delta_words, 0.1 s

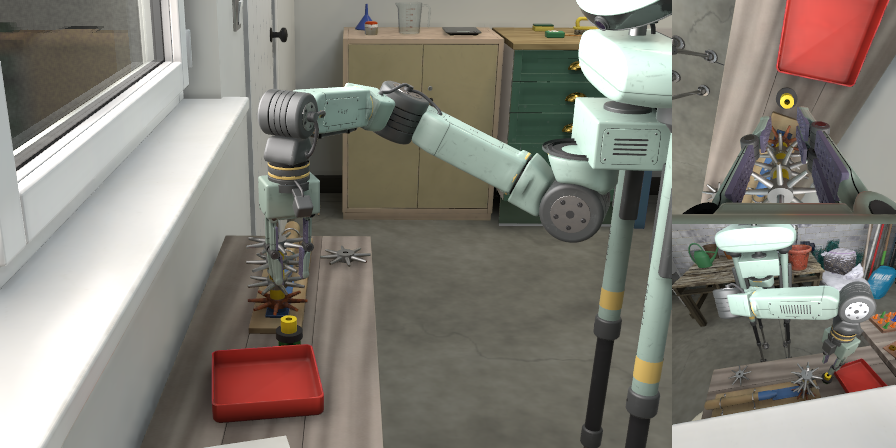R -72 508 1178, -1 100 1, -94 -1 -33, 32. Base. Camera 644, 0 35 94, 100 0 0

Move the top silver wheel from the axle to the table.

R right 5 up 36 away 25 tipaway 2 ccw 16 tipleft 1 close 20
